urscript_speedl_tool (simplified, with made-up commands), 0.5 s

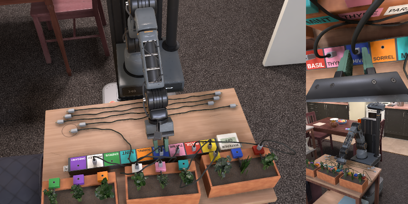R 29 1074 628, 9 84 -53, -99 0 -17, 24. Base. Camera 1886, 0 79 61, 100 0 0

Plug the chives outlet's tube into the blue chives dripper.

speedl(in_tool([0.022, 0.007, -0.111, -0.03, -0.08, -0.10]), a=5)
rq_move(189)
set_base([0.000, 0.000, 0.000])
